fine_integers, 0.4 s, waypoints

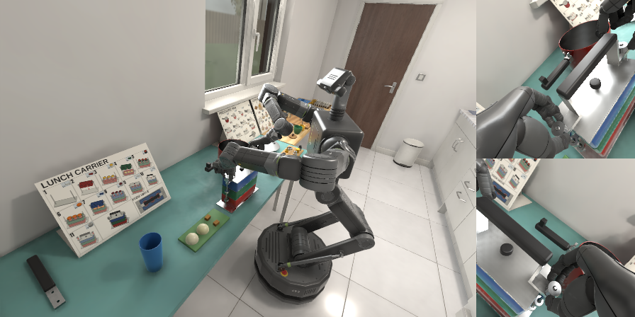R 372 63 192, 8 16 -98, 97 -24 4, 20, tips 12 28 124, 24 61 124, 6 65 125, -10 41 58, -21 40 52. L 474 253 189, -12 -13 -98, -58 81 -4, 19, tips 21 -29 124, 23 -64 125, 5 -63 124, -9 -41 58, -22 -41 52. Base. Camera 363 1037 764, 8 -85 -51, -99 -14 9
37187,6257,19179,-24061,-18838,-2428,1966,1178,2836,12392,2382,6127,12421,603,6478,12496,-964,4108,5774,-2148,4022,5182,47407,25279,18933,9057,-28431,1292,1898,2069,-2916,12415,2305,-6369,12456,476,-6258,12365,-928,-4060,5768,-2166,-4057,5170,0,0,0

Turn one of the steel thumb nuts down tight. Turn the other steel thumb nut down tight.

37183,5985,19178,-18701,-23735,-2122,2939,1141,2369,12394,2373,6747,12532,605,6889,12542,-964,4107,6039,-2097,3872,5432,47299,25257,18989,15523,-25716,1796,2673,2090,-2600,12357,2299,-6815,12475,449,-6654,12371,-925,-4061,5793,-2099,-4036,5174,-6,3,0
